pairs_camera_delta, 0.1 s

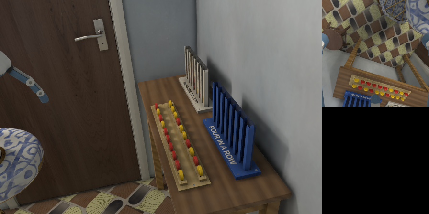R -340 8 622, 9 83 54, -6 -54 84, 142, tips 0 -82 147, 71 41 147, -71 41 147. Base. Camera 1425, -9 -83 -54

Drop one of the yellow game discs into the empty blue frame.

position x=+2 y=+0 z=+0 rotation rx=+0.0 ry=-0.1 rz=+0.1 | base forward=+18 left=-2 turn_left=+0.6
